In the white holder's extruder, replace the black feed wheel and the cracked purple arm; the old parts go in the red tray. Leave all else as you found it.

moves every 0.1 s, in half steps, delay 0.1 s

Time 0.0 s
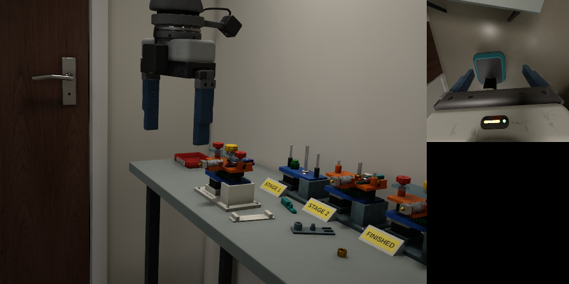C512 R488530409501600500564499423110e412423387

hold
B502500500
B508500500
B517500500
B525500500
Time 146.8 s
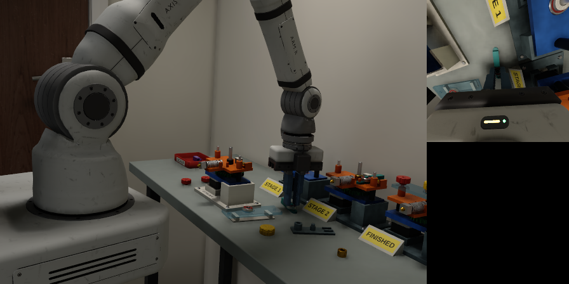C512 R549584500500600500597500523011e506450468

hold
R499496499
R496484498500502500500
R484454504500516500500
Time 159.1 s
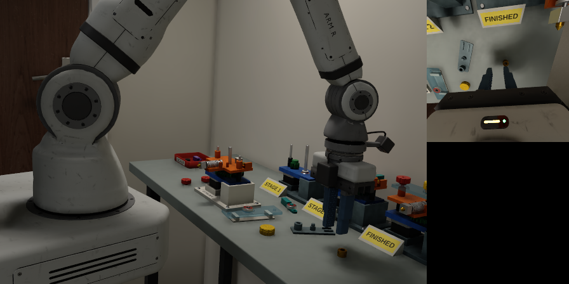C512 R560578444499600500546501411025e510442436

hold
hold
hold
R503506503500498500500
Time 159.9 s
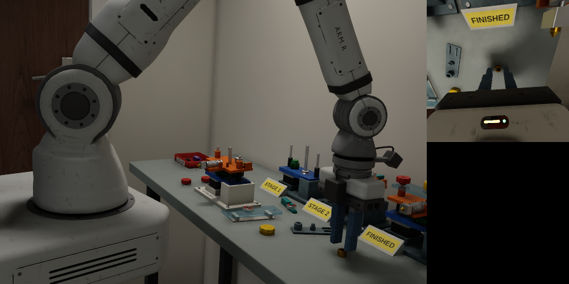C512 R562583442500600500547500412025e515445435

R500512500
hold
R500500500
R500500500500500500475
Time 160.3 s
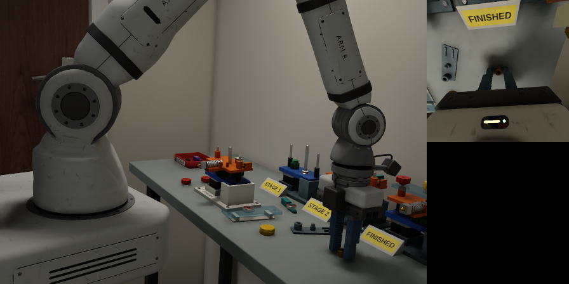C512 R562586442500600500547500412025e517447435

hold
hold
hold
hold
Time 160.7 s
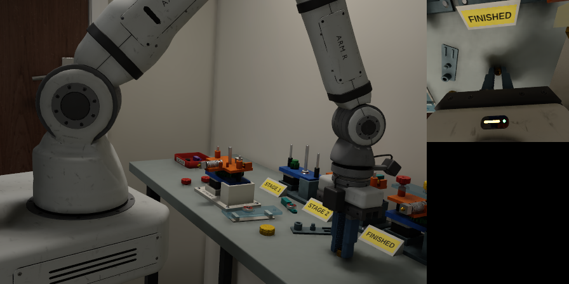C512 R562586442500600500547500412015e517447435

hold
R500484500
R500468500
R500452500
R497444503
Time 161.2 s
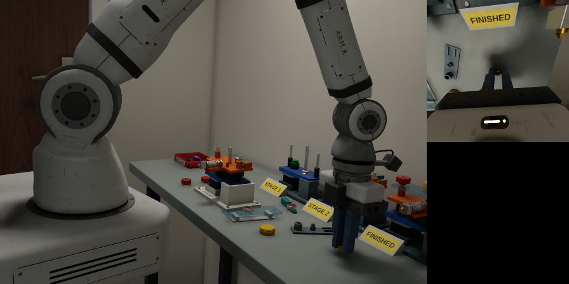C512 R562583442500600500547500412014e515445435

R481444526
R460452554
R445460579499500499500
R438462589
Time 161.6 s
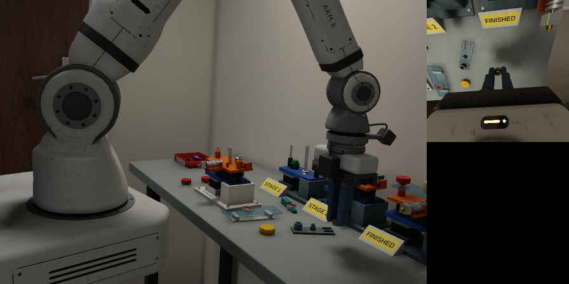C512 R558572447500600500547500412014e505438437

R435462592
R435462594
R435462594503502500500
R435462594
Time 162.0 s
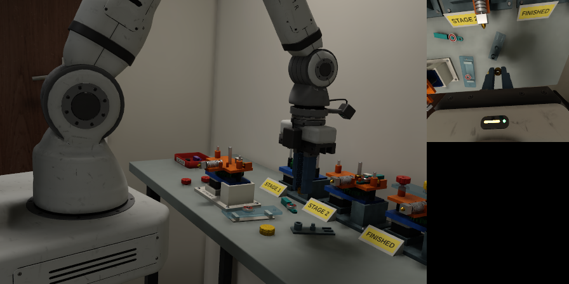C512 R545564466501600499547499412014e492432444

R437460593
R435462594
R435462594
R435462594
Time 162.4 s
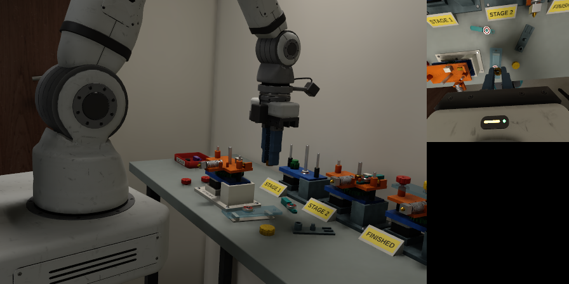C512 R531556486501600500546499411014e480429448

R438462592500500500500
R441468586
R451482571
R466498551
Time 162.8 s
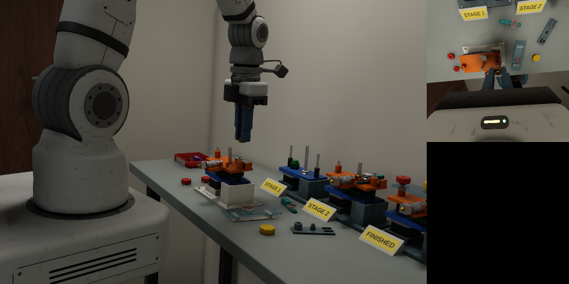C512 R517548505502600500546499411014e472428452

R484504526
R495504510
hold
hold
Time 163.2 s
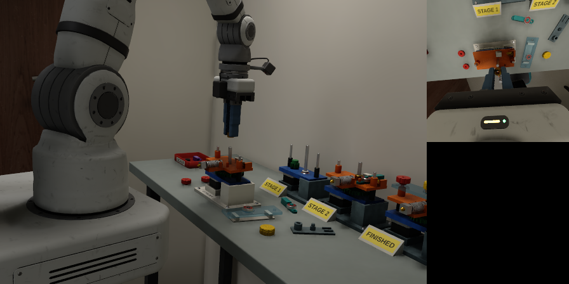C512 R513548512501600500546499411014e472428455

hold
R501504499
R501508499
R500512500
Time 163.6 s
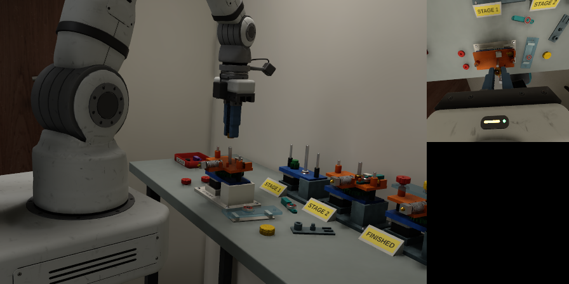C512 R513549512501600500546500411014e472428455

R500512500501502499500
R500510500
R501510499
R501512499
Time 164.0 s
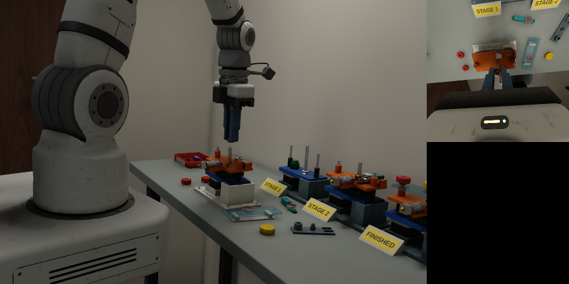C512 R513551512502600501545500411014e473429456

R500512500
R500510500
R500508500
R500508500
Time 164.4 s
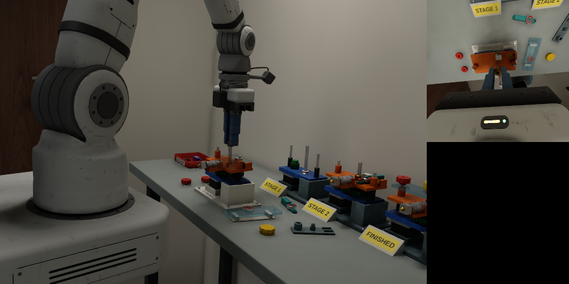C512 R513554512502600501545500411014e474430458

R500510500
R500510500
R500510500
R500510500
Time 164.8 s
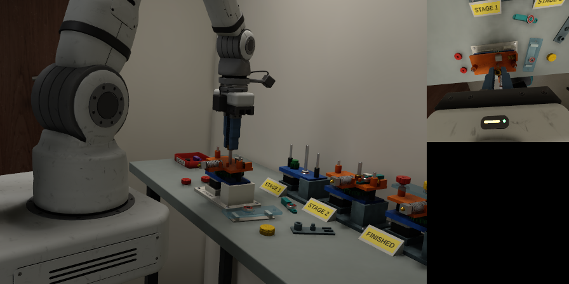C512 R513556512502600501545500411014e475430459

R500512500
R500512500
R500512500
R500510500
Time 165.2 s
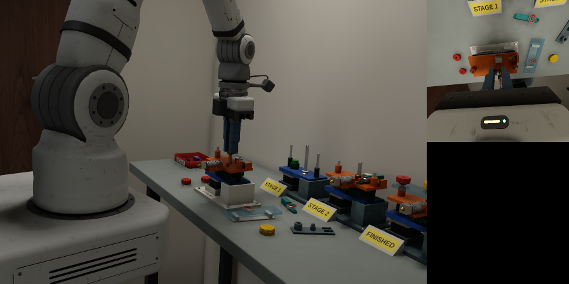C512 R513558512502600501545500411014e476431460

R500510500
R500512500
R500512500
R500512500
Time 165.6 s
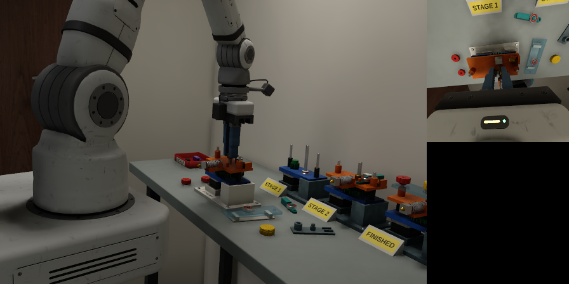C512 R513561512502600501545500411014e477432462

R500510500
R499510499
R500512500
R500512500
